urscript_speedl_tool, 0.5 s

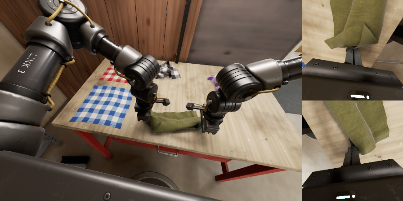R 230 492 239, 1 100 4, 18 -4 98, 2. L -23 492 289, 0 100 3, -18 3 -98, 2. Base. Camera 1338, 0 77 64, 100 0 0

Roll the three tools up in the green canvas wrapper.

speedl(in_tool([-0.001, 0.043, 0.002, 0.04, 0.00, 0.00]), a=5) # right
rq_move(255) # right
speedl(in_tool([0.000, -0.042, 0.002, -0.02, 0.01, 0.00]), a=5) # left
rq_move(255) # left
set_base([0.000, 0.000, 0.000])
